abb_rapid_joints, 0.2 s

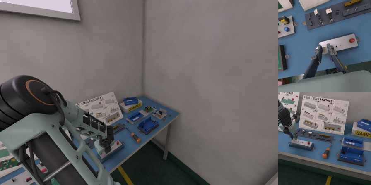R joints -14 34 -54 140 108 33 67, 403 -214 927, 43 -13 -89, -30 -95 0, 21. Torso joints 400. Base. Camera -34 55 1569, 46 -78 -42, -86 -50 0
MoveAbsJ [-13.7,33.6,-54.0,139.7,107.5,33.2,66.7], vmax, fine, tool0;
g_MoveTo 20.8;
Set_torso [399.6];
Set_base [0.0,0.0,0.0];

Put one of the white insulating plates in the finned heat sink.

MoveAbsJ [-13.6,33.8,-53.9,139.6,107.7,33.3,66.6], vmax, fine, tool0;
g_MoveTo 0.0;
Set_base [0.0,0.1,0.0];
